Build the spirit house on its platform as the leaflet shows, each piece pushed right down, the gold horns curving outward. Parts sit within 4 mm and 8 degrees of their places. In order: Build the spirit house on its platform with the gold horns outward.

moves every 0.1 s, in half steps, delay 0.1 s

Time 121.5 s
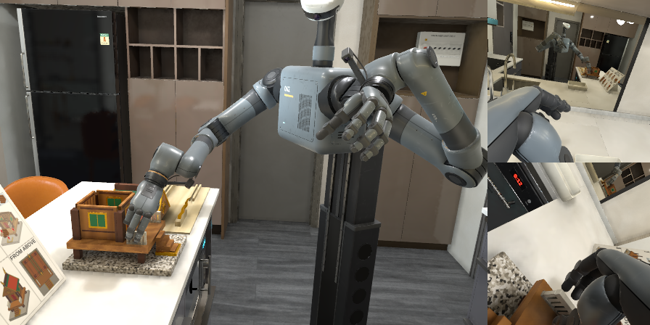C516 R430623493461592503494501400038t517520623i526575625m506573625r487541562e474574601 L540539420429566475478512597096t517513622i529394623m506393625r482393621e636565479

hold
hold
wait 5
R500496500
R502488501
R499472502e489486507
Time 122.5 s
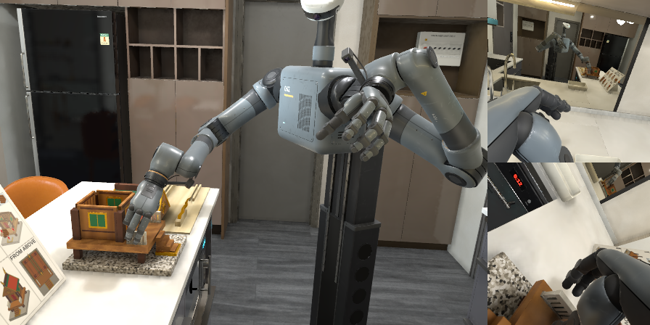C516 R430623493461592503494500400045t517516623i526577625m506577625r487540566e474574601 L540539420429566475478512597096t517513622i529394623m506393625r482393621e636565479

R499456504
R498438514
R494422527
R487420548
R484432568
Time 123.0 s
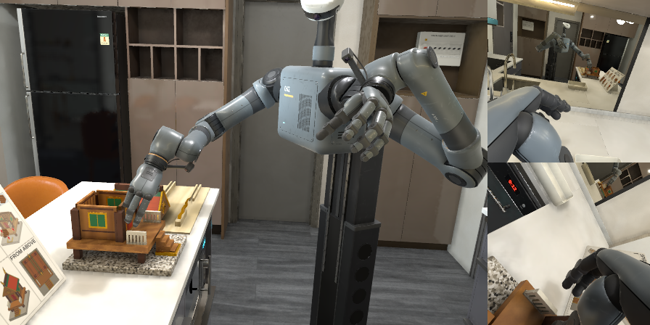C516 R430609496461592503494500400045t517516623i526577625m506577625r487540567e470569605 L540539420429566475478512597096t517513622i529394623m506393625r482393621e636565479

R480454586
R477472596
R476486599
R476492601
R478494602
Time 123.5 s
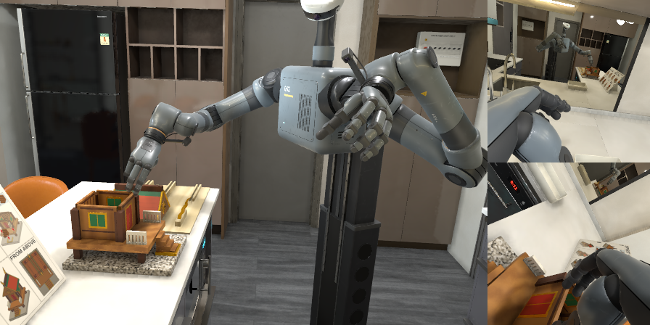C516 R424597519461592502494500400045t517516623i526577625m506577625r487540567e469563626 L540539420429566475478512597096t517513622i529394623m506393625r482393621e636565479

R478494602e523466584
R476494599
R476494599501502498500
R476494601
R476494599
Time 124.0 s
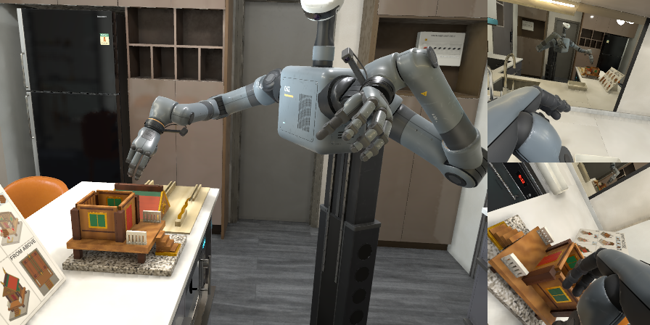C516 R418595547462592503493500400045t517516623i526577625m506577625r487540567e477555649 L540539420429566475478512597096t517513622i529394623m506393625r482393621e636565479

R477502597
R479518592
R481536576
R487554550
R492558527
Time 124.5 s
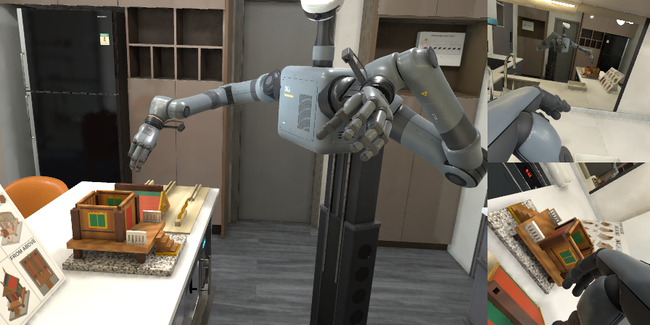C516 R413599572462592503493500400045t517516623i526577625m506577625r487540567e486545663 L540539420429566475478512597096t517513622i529394623m506393625r482393621e636565479

R497546510
R499526502
hold
R500502500
R500500500
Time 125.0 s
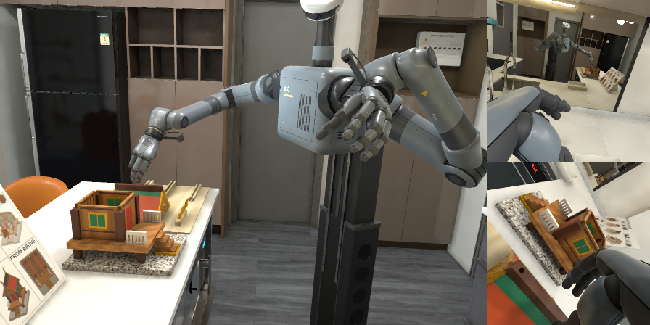C516 R411608576462592503493500400045t517516623i526577625m506577625r487540567e488548663 L540539420429566475478512597096t517513622i529394623m506393625r482393621e636565479

hold
R500504500t500505501i499494500m500495500
R500512500
R501522498t500505500i499494500m500495500
R499532498t500505500i499494500m500495500
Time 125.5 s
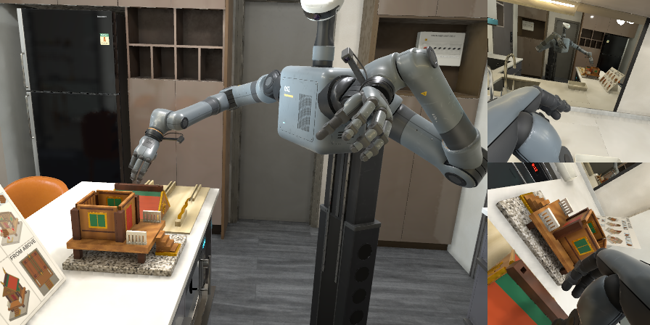C516 R411610576462592503493500400037t517519624i526573625m506573625r487540567e488549663 L540539420429566475478512597096t517513622i529394623m506393625r482393621e636565479

R500534500499500498500t500505500i499494500m500495500
R500526500t500504500i499493500m500495500
R500516500t500505500i499493500m500495500
Rt500505500i499493500m500495500
Rt500505500i500498499m500495500
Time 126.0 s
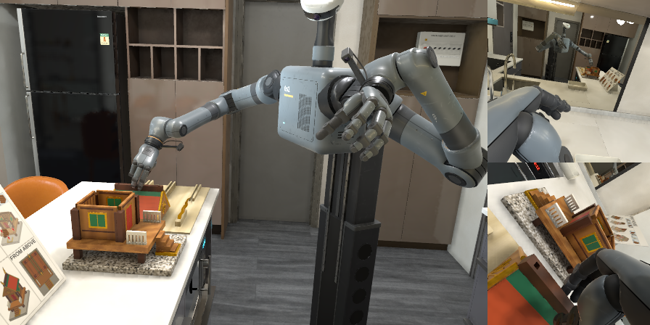C516 R411617575463593502493500400022t517526624i525563625m506566625r487540567e488552662 L540539420429566475478512597096t517513622i529394623m506393625r482393621e636565479

Rt500505500i500499499m500495500
Rt500505500m500495500
Rt500501500i500498500m500499500
Rt501514496i499492498m500494497r500500499
Rt503526489i499486495m500488493r500500497
